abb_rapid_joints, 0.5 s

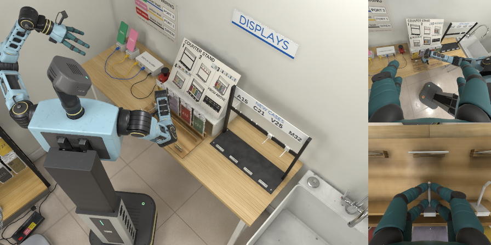R joints 16 21 -22 75 24 -84 -35, 467 -260 43, 2 -1 -100, 64 76 0, 2, tips 19 -9 132, 19 8 132, -19 9 132, -19 -9 132. L joints 95 41 -39 110 -69 90 -65, 383 54 687, 22 -71 -67, -85 -48 23, 112, tips 19 66 131, 19 -66 131, -19 -66 131, -19 66 131. Torso joints 923. Base. Camera -601 -472 1587, 56 4 -83, 9 -100 1
T_ROB_R: MoveAbsJ [16.4,20.6,-22.3,75.5,24.0,-83.6,-35.0], vmax, fine, tool0;
T_ROB_R: g_MoveTo 1.6;
T_ROB_R: Set_thumb [19.0,-9.3,131.8];
T_ROB_R: Set_index [18.6,8.5,132.4];
T_ROB_R: Set_middle [-18.6,8.6,131.8];
T_ROB_R: Set_ring [-18.6,-8.7,131.9];
T_ROB_L: MoveAbsJ [95.0,40.6,-39.2,109.5,-68.7,90.4,-64.6], vmax, fine, tool0;
T_ROB_L: g_MoveTo 111.7;
T_ROB_L: Set_thumb [18.6,66.1,131.0];
T_ROB_L: Set_index [18.6,-66.1,131.0];
T_ROB_L: Set_middle [-18.6,-66.1,131.0];
T_ROB_L: Set_ring [-18.6,66.1,131.0];
Set_torso [922.8];
Set_base [0.0,0.0,0.0];

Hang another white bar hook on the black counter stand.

T_ROB_R: MoveAbsJ [15.5,22.4,-21.2,81.6,25.0,-88.4,-33.9], vmax, fine, tool0;
T_ROB_R: g_MoveTo 0.0;
T_ROB_R: Set_thumb [19.0,-5.0,128.7];
T_ROB_R: Set_index [18.6,1.8,128.1];
T_ROB_R: Set_middle [-18.6,1.8,127.8];
T_ROB_R: Set_ring [-18.6,-1.8,127.8];
T_ROB_L: MoveAbsJ [95.1,40.6,-39.2,109.6,-68.7,90.4,-64.6], vmax, fine, tool0;
Set_base [-0.1,-0.1,0.0];
